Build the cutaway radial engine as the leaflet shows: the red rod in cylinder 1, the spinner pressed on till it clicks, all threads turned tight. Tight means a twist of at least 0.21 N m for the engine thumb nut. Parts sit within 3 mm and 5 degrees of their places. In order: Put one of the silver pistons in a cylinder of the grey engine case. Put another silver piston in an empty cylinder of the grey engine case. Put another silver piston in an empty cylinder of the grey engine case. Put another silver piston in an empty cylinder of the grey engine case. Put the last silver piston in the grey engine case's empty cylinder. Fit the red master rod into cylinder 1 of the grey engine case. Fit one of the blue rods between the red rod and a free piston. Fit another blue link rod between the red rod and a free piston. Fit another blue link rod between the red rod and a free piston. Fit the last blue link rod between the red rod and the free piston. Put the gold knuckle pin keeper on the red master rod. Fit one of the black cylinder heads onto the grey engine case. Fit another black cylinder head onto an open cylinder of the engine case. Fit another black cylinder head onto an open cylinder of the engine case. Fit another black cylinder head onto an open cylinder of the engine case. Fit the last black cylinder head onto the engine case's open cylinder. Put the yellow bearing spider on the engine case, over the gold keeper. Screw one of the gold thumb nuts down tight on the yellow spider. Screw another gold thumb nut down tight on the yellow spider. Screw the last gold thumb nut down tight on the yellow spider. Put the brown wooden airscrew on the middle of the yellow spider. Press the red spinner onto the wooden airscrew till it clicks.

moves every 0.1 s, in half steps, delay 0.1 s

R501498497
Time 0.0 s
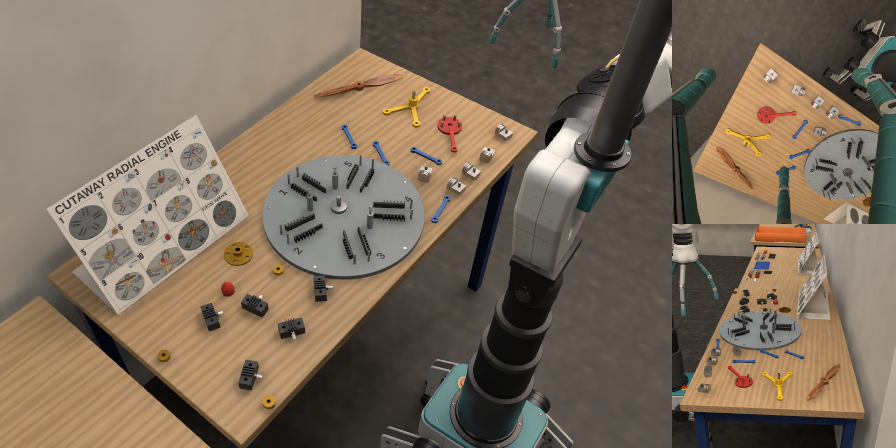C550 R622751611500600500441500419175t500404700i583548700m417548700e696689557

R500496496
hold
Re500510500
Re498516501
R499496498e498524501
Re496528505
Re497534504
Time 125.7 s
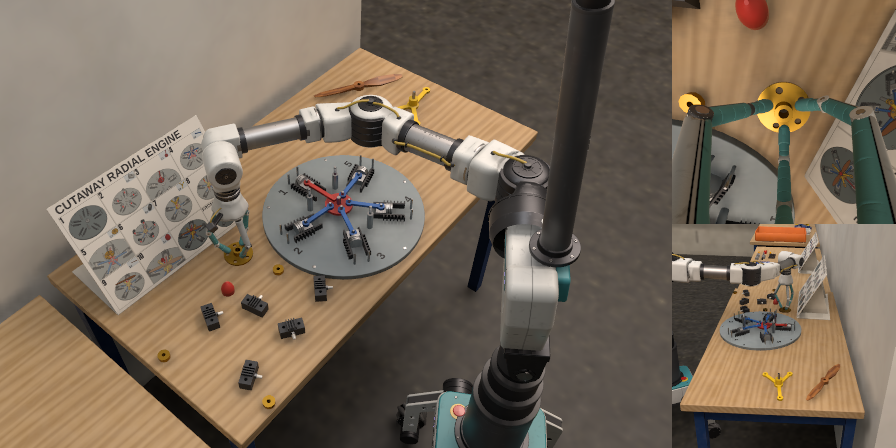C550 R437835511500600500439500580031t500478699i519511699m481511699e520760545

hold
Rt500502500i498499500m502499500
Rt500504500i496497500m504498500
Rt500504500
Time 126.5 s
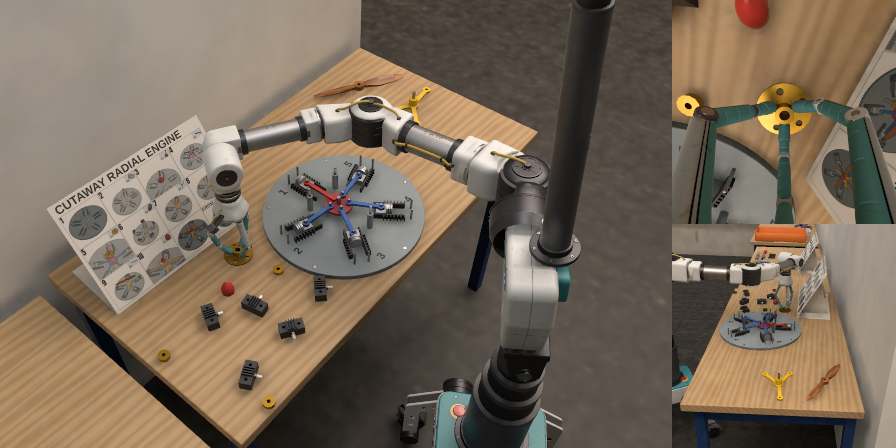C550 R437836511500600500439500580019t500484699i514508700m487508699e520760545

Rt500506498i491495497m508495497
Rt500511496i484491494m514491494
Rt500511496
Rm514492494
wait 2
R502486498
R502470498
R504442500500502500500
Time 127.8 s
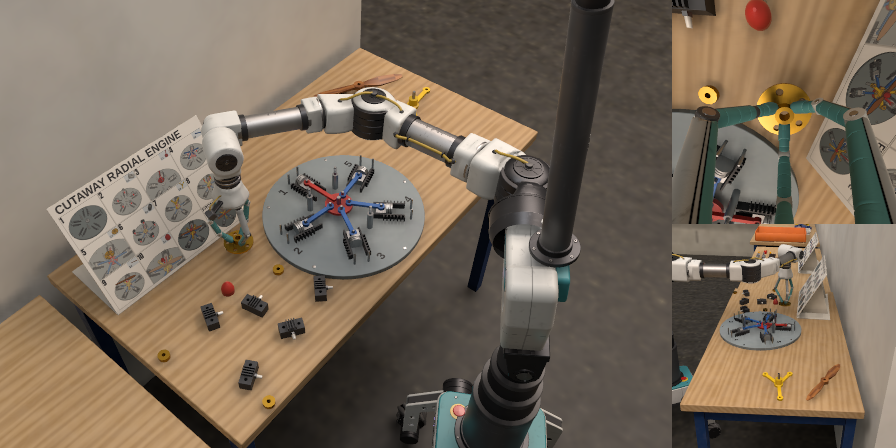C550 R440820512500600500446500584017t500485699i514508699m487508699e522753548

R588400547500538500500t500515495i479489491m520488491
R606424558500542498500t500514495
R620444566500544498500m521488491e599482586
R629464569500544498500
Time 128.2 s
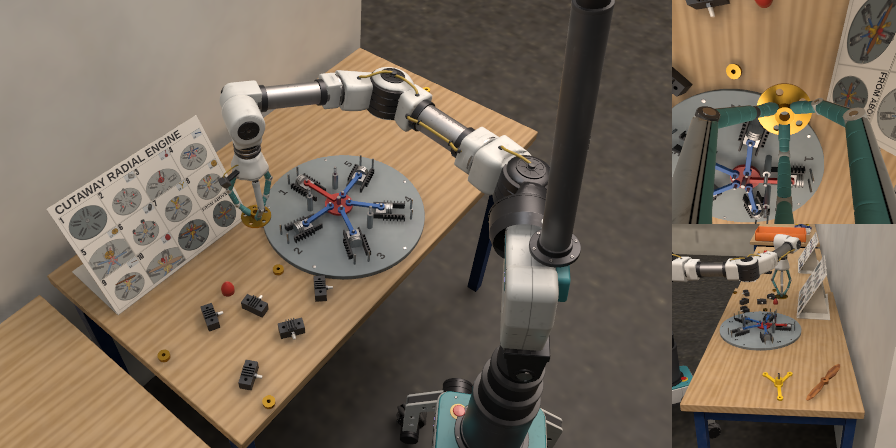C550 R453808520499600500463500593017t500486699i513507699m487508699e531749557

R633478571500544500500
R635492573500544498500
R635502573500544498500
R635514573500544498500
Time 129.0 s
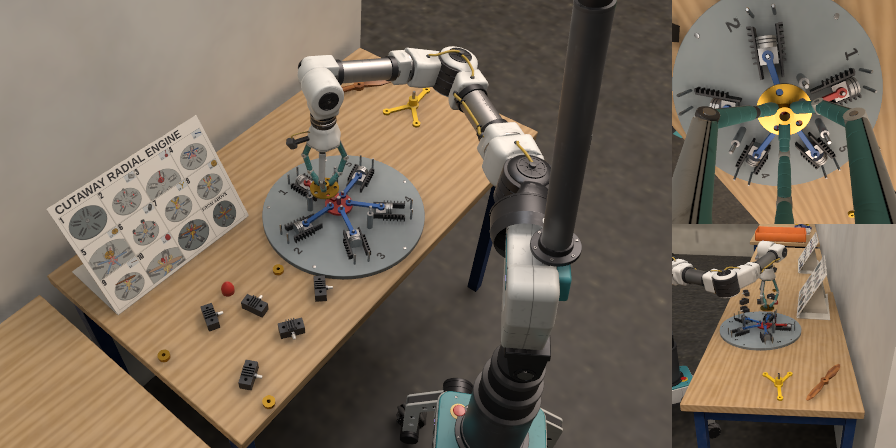C550 R496811544500600500512500599017t500486698i513507699m487508699e575753581

R541562519500512498500i479490491
R518542505
hold
hold
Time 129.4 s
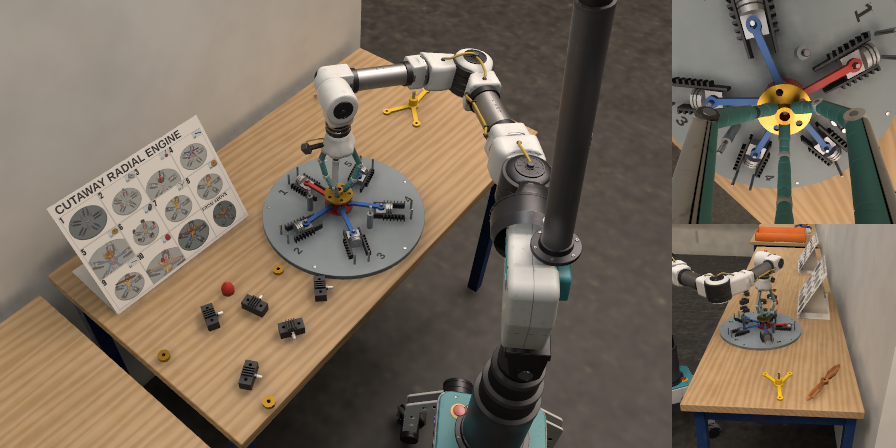C550 R501820547501600500517500599017t500486698i513508699m487508699e581755583

hold
hold
R500500498502500502500
R500506498504502502500
R502510498
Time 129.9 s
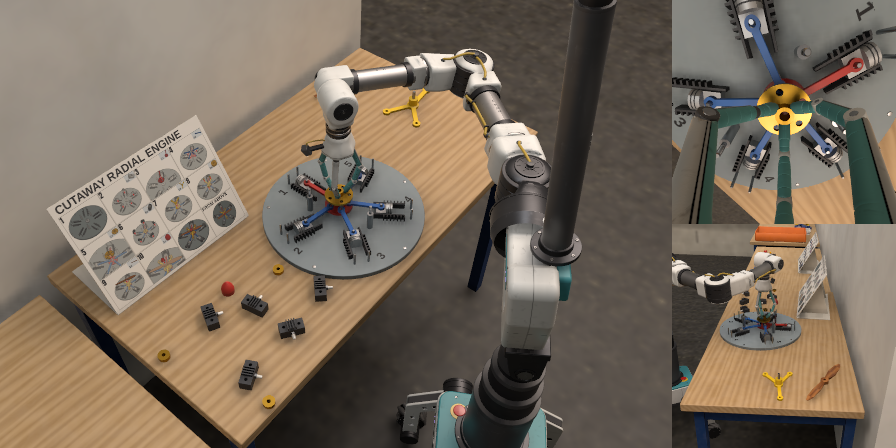C550 R501821547500600501517499598017t500486698i513508699m487508699e581755583

R502514498i478491492
R502514498
R502514498
R502510498
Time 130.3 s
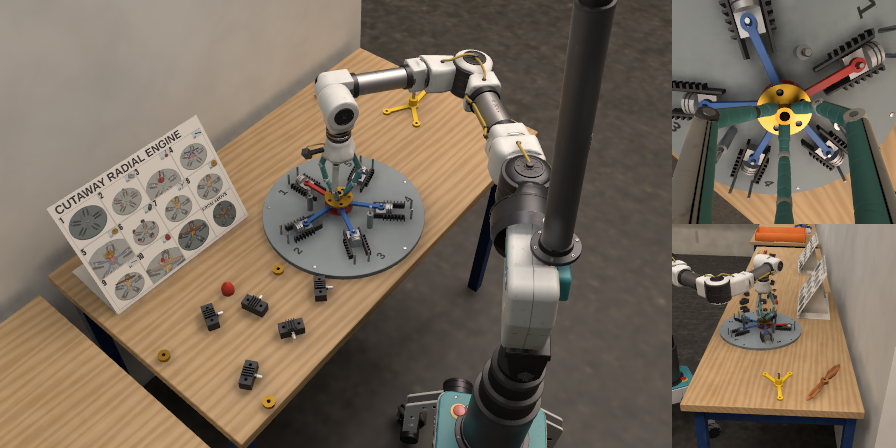C550 R501823547500600502518498598017t500486698i513508699m487508699e581756583

R502504498
hold
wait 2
R502500498500498500500
R502502496500496500500
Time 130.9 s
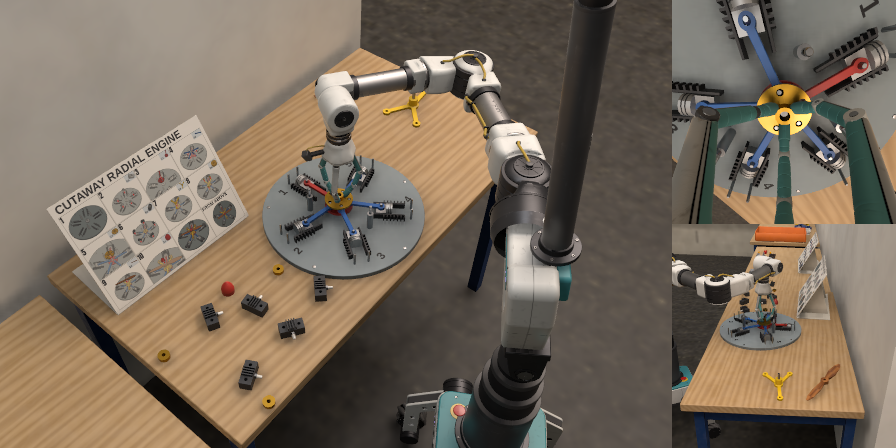C550 R501824547500600502518498598017t500486698i513508699m487508699e582756583

R502504496
R502506496t500510497i484492494m516491494
Rt500503499i494497498m506497498
R502500498t500499500i501500500m499500500
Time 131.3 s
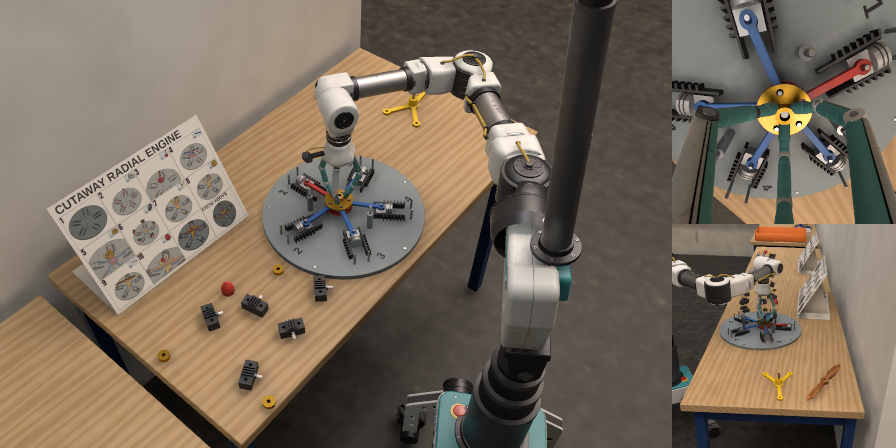C550 R501825547500600502516498599017t500486698i513508699m487508699e582756583

Rt500499500i501501500m499501500
Rt500498500i501501500m499501500
Rt500498500i502501500m498501500
Rt500497500i503502500m497501500
Rm498501500
Rt500498500i502501500
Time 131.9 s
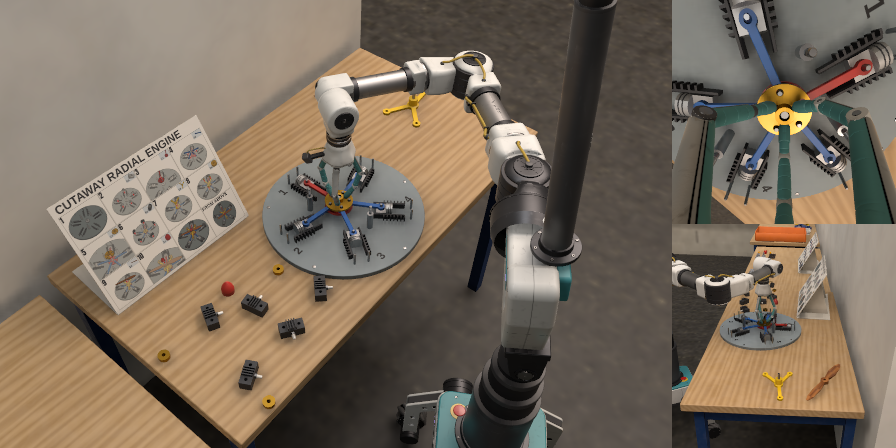C550 R501826547500600502516498599026t500481699i517510700m483510699e582756583

Rt500498501m499500500
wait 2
R500482496t500494500i505502500m495503500
R498466490t500493500i507503500m494504500
R489448466500496500500t500494500e474484495
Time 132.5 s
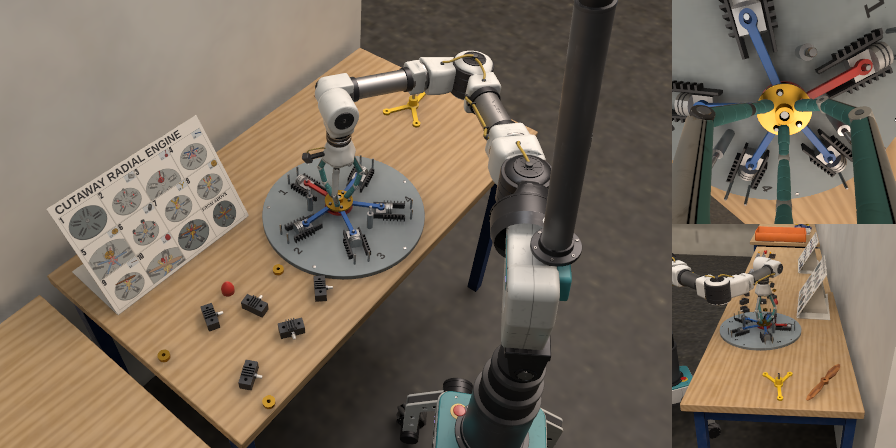C550 R501825547500600502516498599035t500475700i521512700m479512700e581756583

R478442439500490500500e452478490
R463446403500478500500e417480479
R452454378500464500500e395484470
R445468362500454500500
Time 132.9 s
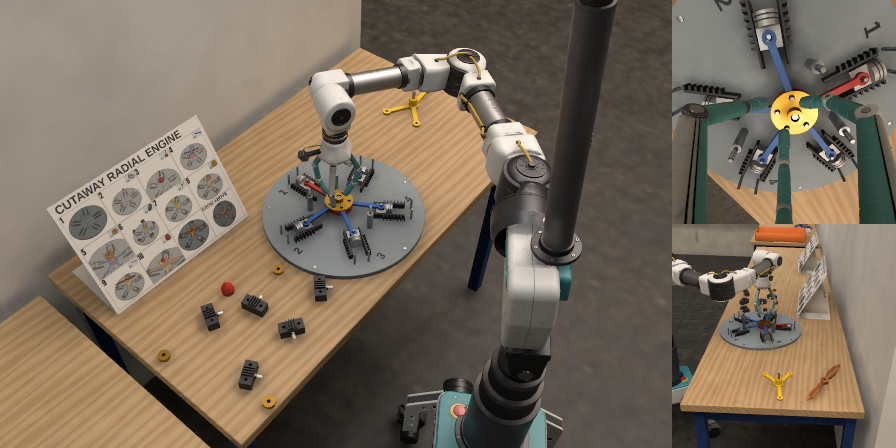C550 R498818540500600502512498599044t500472700i525514700m476514700e575753581

R443476354500446500500
R443484352500444500500
R443490352500442500500
R443494352500442500500e381494426
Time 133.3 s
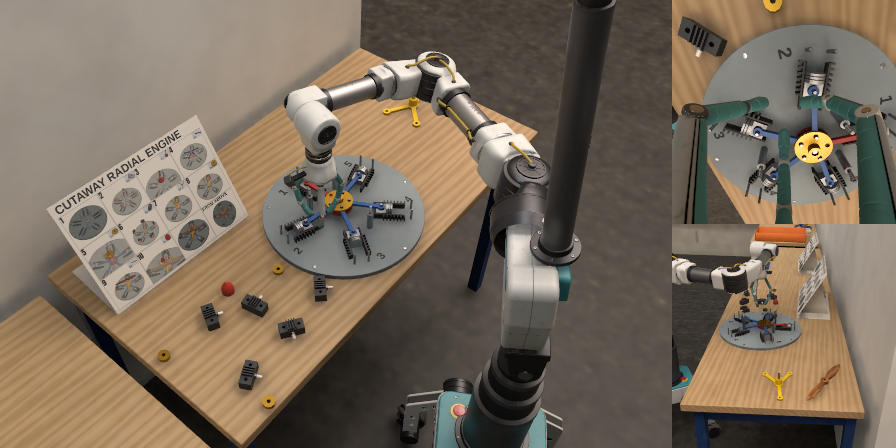C550 R488813518500600502485498599044t500472700i525514700m476514700e555751574

R441496352498442500500e385492418
R441496350498442500500
R443498350498442500500
R443498352500442500500
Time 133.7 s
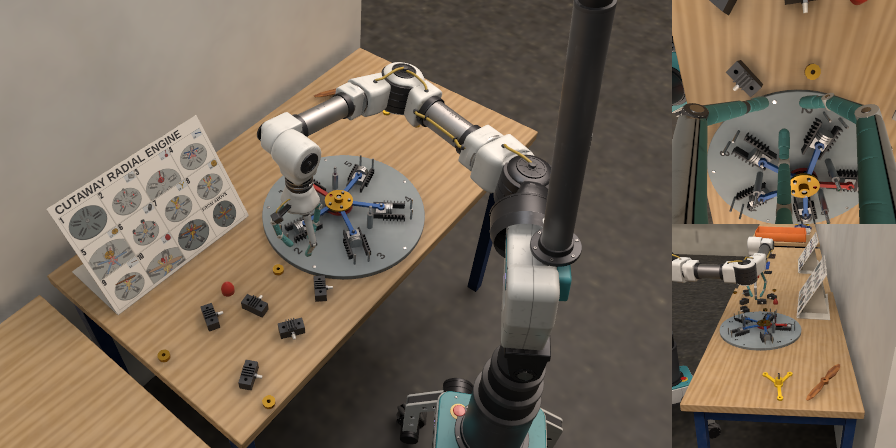C550 R477813491500600501450499587044t500472700i525514700m476514700e530750557

R443498352500442500500
R443498352500442502500
R441502352498442502500
R441504352498442502500
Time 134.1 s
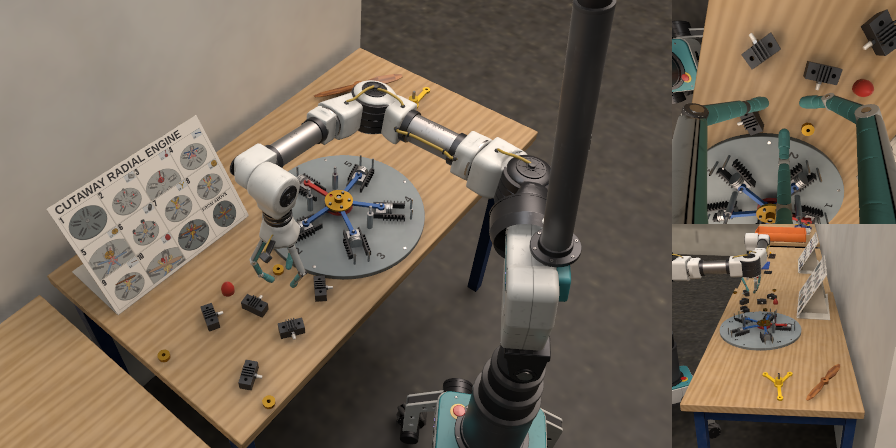C550 R468813468500600501425499567044t500472700i525514700m476514700e515750538

R443508352498442500500
R443516354500442500500
R443524356500446500500
R447538366500454502500
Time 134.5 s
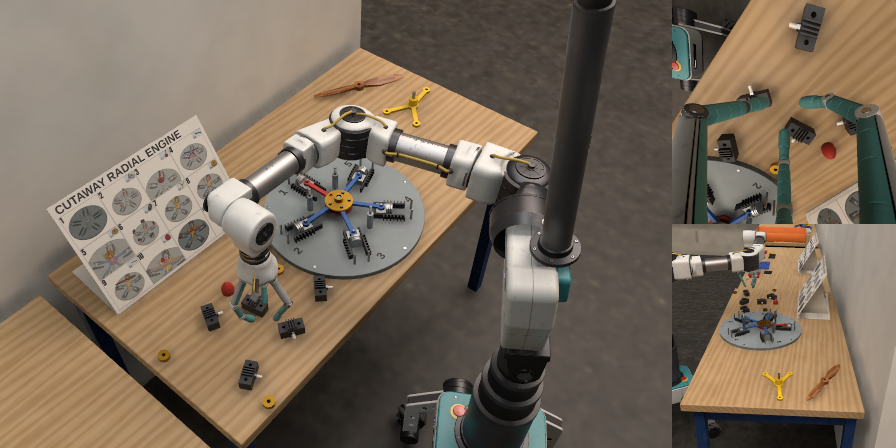C550 R459814448501600500410500543044t500472700i525514700m476514700e507750521

R454548380500464502500
R467556411498476502500
R480556445
R491540474
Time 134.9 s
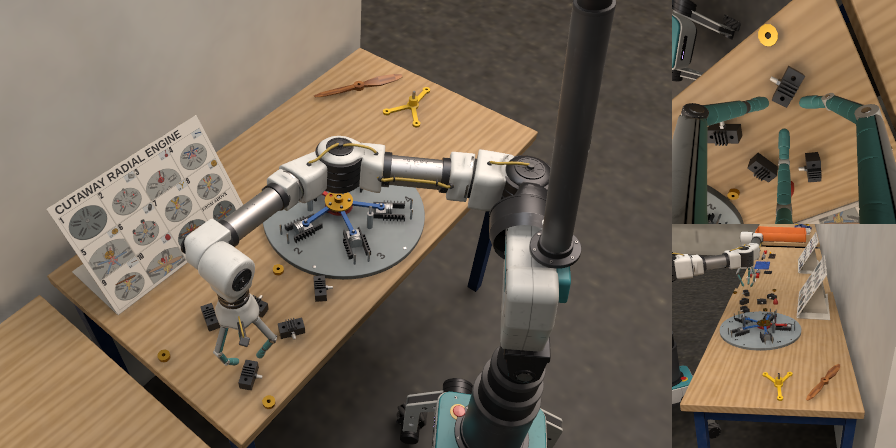C550 R451822428501600501402501522044t500472700i525514700m476514700e502753500

R498522490500498502500
hold
hold
hold
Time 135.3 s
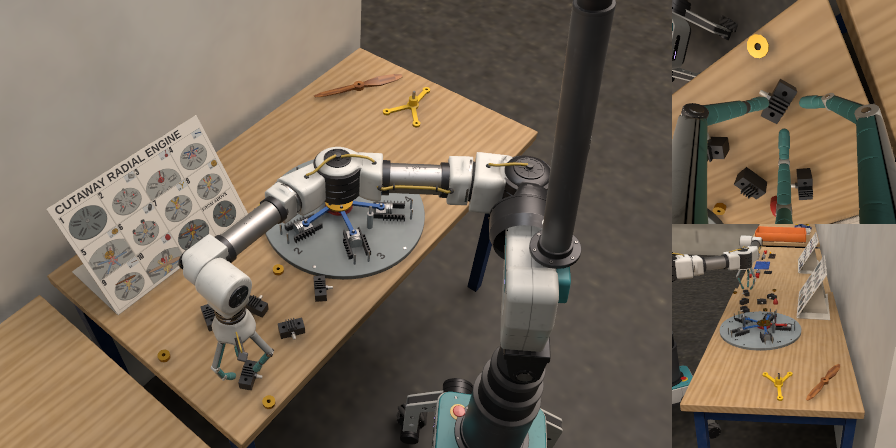C550 R449827425500600500402500519044t500472700i525514700m476514700e501756497

R504512500
R506524500
R506528500
R504522500
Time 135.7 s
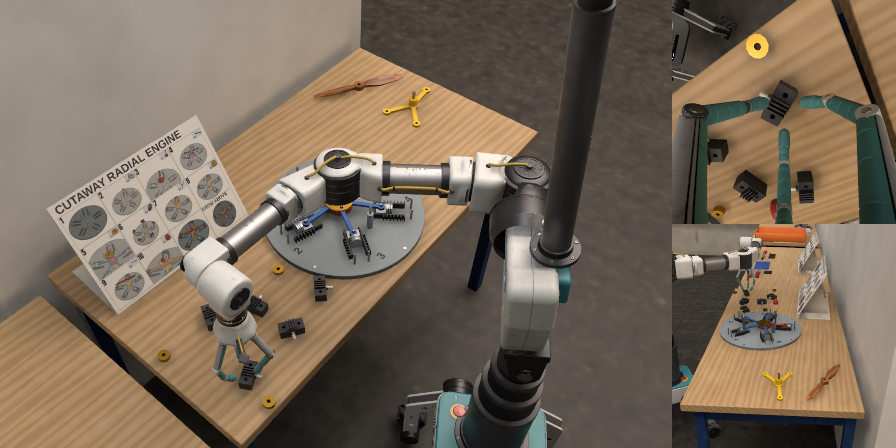C550 R450830425500600500402500519044t500472700i525514700m476514700e501757497

hold
R502506498
hold
Rt500503500i497499500m503498500
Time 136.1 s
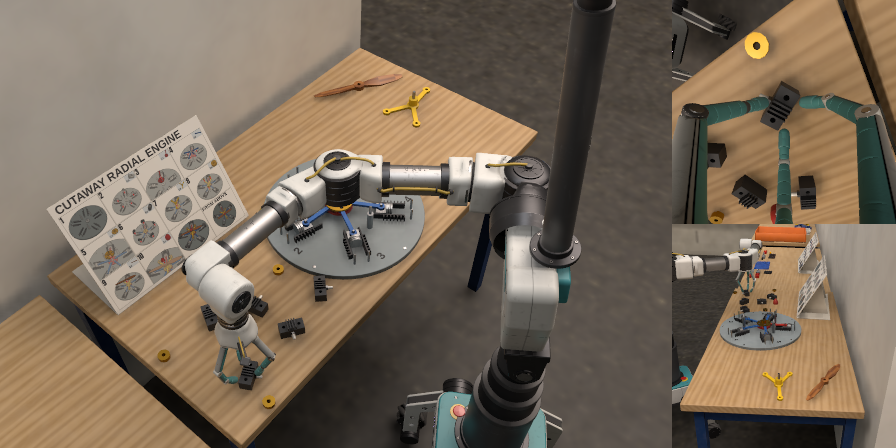C550 R450832425500600500402500519044t500472700i525514700m476514700e502758498

Rt500506500i495498500m504497500
Ri495498500m504497500
Rt500501500i495497500m504497500
Ri495497500m505497500
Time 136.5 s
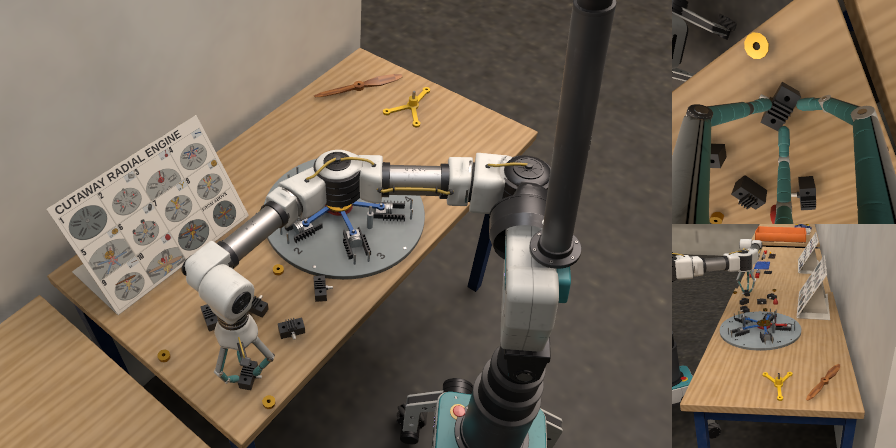C550 R450832425500600500402500519035t500476700i520512700m480512700e502758497

Ri495497500m505497500
Ri495497500m505497500
Ri495496500m505497500
Ri495496499m505497499
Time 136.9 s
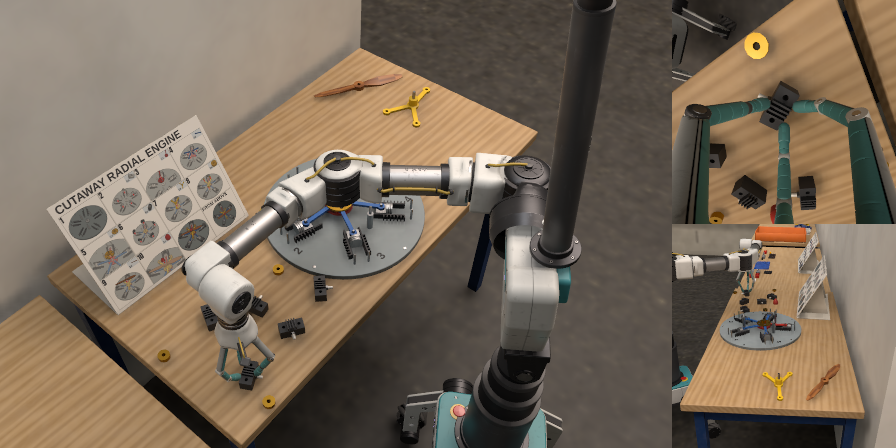C550 R450832425500600500402500519028t500473700i515509700m485509700e502758497

Ri495496499m505496499
Ri495496499m505496499
Ri499499499m501499499
Rt500509497i494495497m506496497
Rt500514496i487492495m512492495
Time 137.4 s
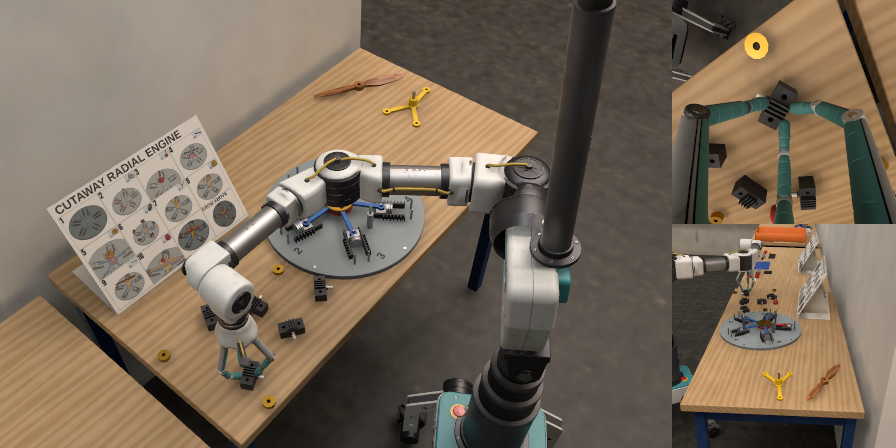C550 R450832425500600500402500519025t500472700i512508700m488508699e502758497

Rt500517495i483489493m517489493
Ri486488494m514488494
Ri493487496m507488496
Rm506487496
Ri494486496
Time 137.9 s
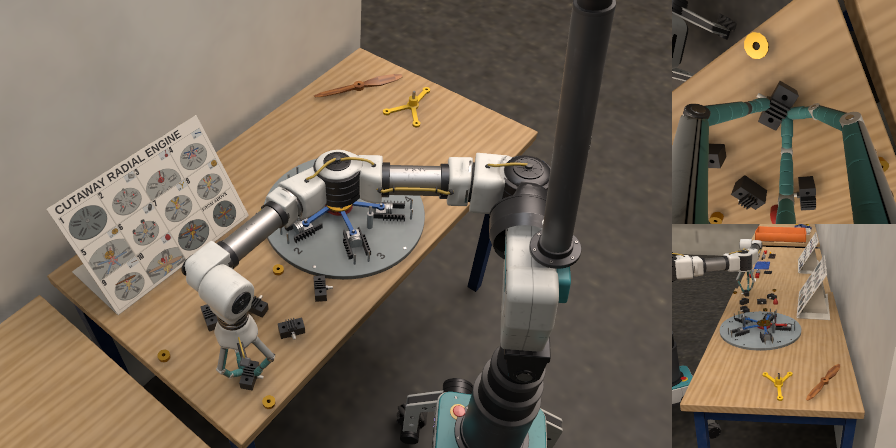C550 R450832425500600500402500519017t500474699i505508698m494508698e502758497

hold
Ri495486496m505487496
R502490498
R502478498i496486496
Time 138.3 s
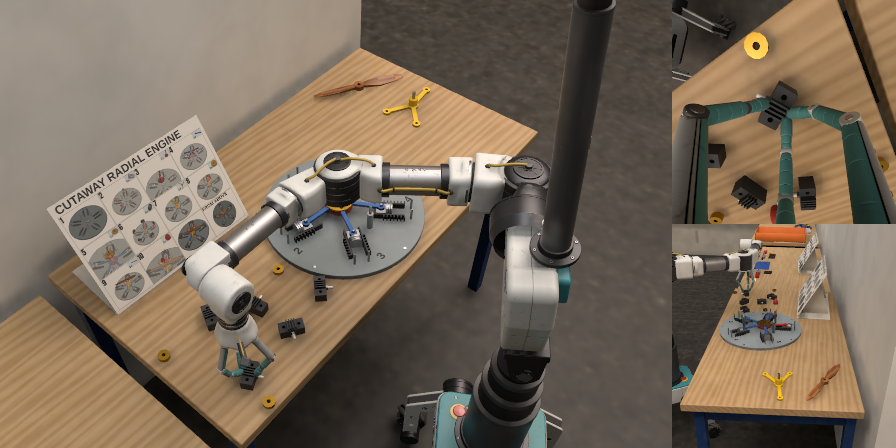C550 R450832425500600500402500519017t500473699i505507698m494507698e502758497

R504454506500504500500i497486496m504487497
R507430520500512500500
R512414548500534500500i497486496m502487496
R517410579500560500500
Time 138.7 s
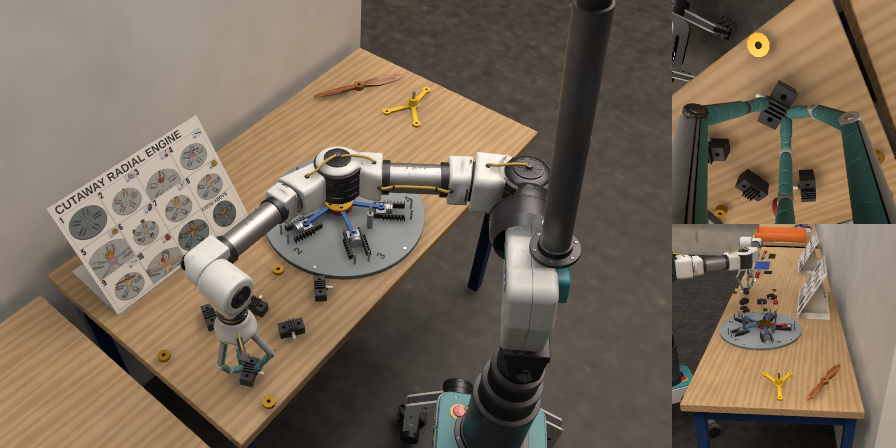C550 R450825427500600500403500523016t500473699i506506698m494506698e502754501

R524422613500588500500i498486496
R527438639500606500500m501487497
R532454655500618500500
R534468661500624500500
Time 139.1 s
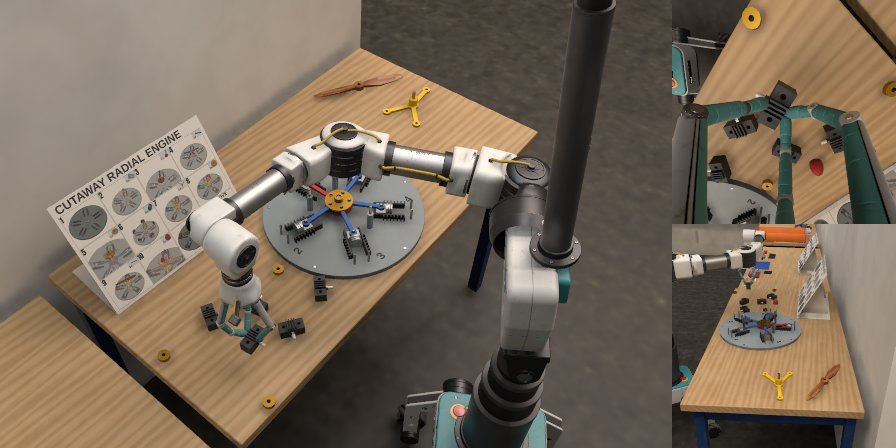C550 R453814441500600500418500558017t500472699i505506698m494506697e505750514

R534480663500626498500e563490634
R534488663500626498500e571496630
R534494665500626498500
R534496665500626498500
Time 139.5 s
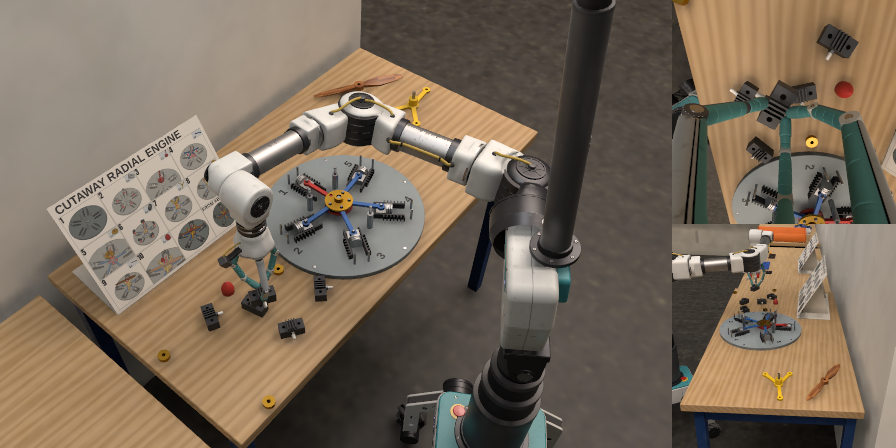C550 R458810468500600500473500596017t500472699i505506698m494506697e514748536

R534500665500626500500
R534502663500626500500
R534508661500618500500
R532514659500606498500
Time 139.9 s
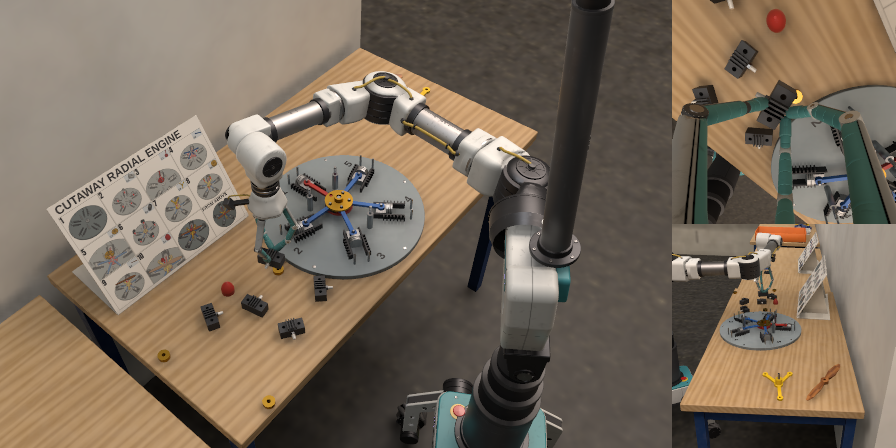C550 R464811498500600499549501587017t500472699i505506698m494506697e532749558

R529522639502582498500
R524530607502554498500
R516530565502528500500t500519495i499486497
R509520532
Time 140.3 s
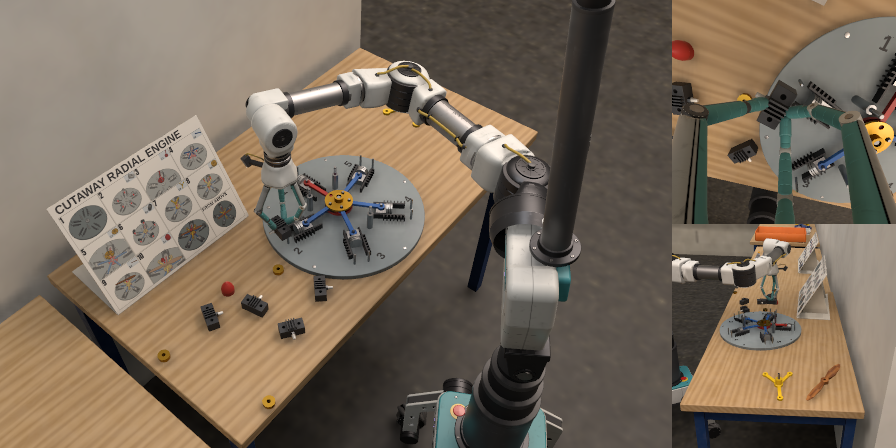C550 R468815520500600499582500558017t500472699i505506698m494506697e543752567

hold
hold
hold
R502498498
R504500498500502500500
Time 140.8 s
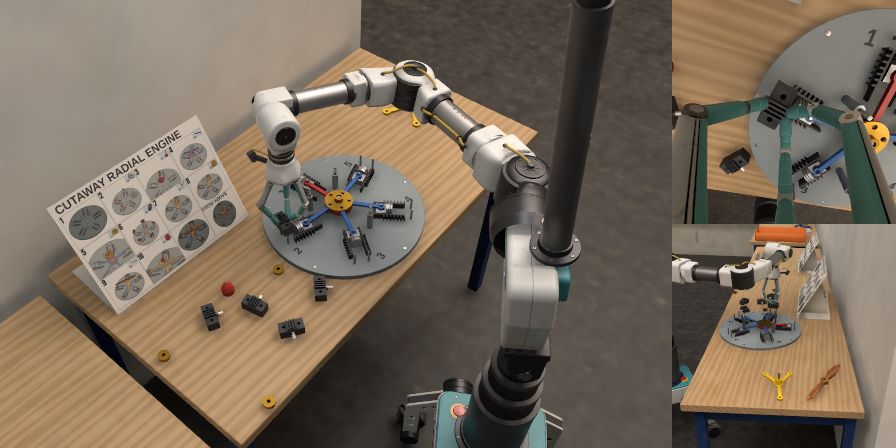C550 R469817522500600500583500555017t500472699i505506698m494506697e544753568

R504502498
R504506498
R502512498e500500500
R502516498
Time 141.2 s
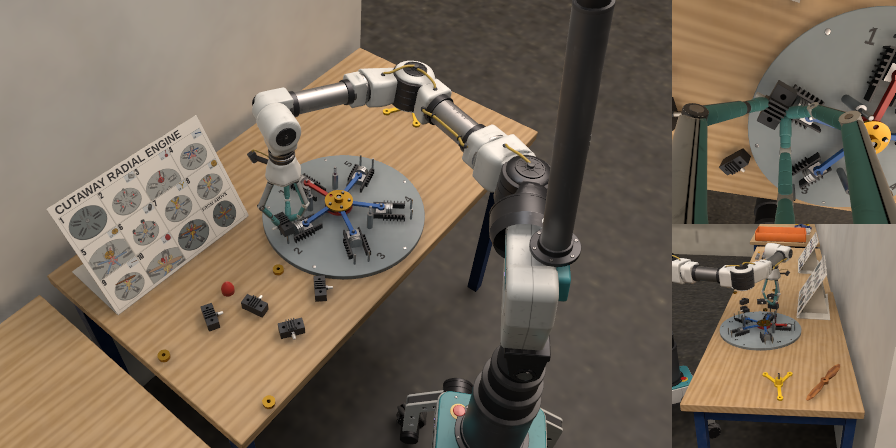C550 R469818522500600500584500555017t500472699i505506698m494506697e545753568

R502512498
R502506498
hold
hold
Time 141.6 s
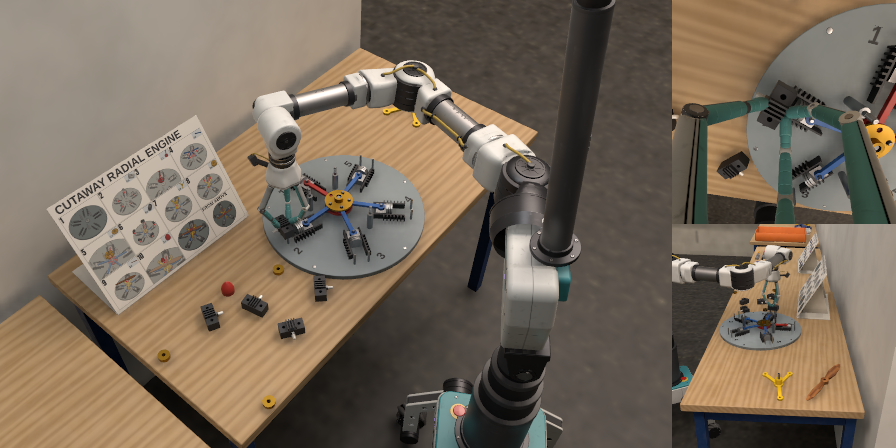C550 R469820523500600500584500554017t500472699i505506698m494506697e545753568

hold
R502512498
R502526498
R502540498
R502540498
